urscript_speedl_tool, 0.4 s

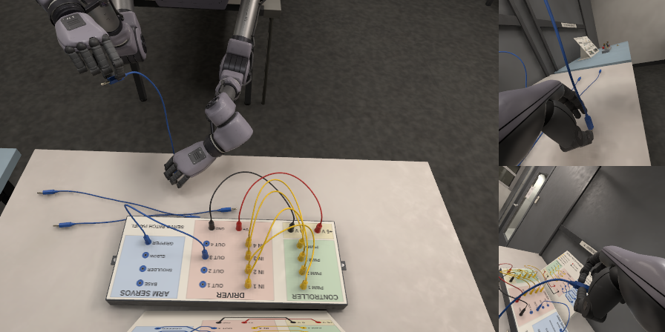R -238 433 529, 34 85 -40, 50 -53 -69, 0, tips 15 35 108, 22 55 110, 5 45 63, -12 43 56, -28 40 51. L -172 795 588, -39 91 14, 76 23 61, 31, tips 15 -24 124, 23 -70 125, 5 -70 125, -13 -71 122, -33 -71 109. Base. Camera 839, 3 79 61, 100 -4 0

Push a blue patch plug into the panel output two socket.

speedl(in_tool([0.000, 0.000, 0.000, 0.00, 0.00, 0.00]), a=5) # right
rq_move(254) # right
set_thumb([-0.001, -0.001, 0.003]) # right
set_index([0.000, 0.000, 0.000]) # right
set_middle([0.000, 0.000, 0.000]) # right
set_ring([0.000, 0.000, 0.000]) # right
set_little([0.000, 0.000, 0.000]) # right
speedl(in_tool([0.010, 0.000, 0.005, 0.00, 0.00, 0.00]), a=5) # left
rq_move(172) # left
set_thumb([0.000, 0.000, 0.000]) # left
set_index([0.000, 0.000, 0.000]) # left
set_middle([0.000, 0.000, 0.000]) # left
set_ring([0.001, 0.003, 0.000]) # left
set_little([0.000, 0.000, 0.000]) # left
set_base([0.000, 0.000, 0.000])
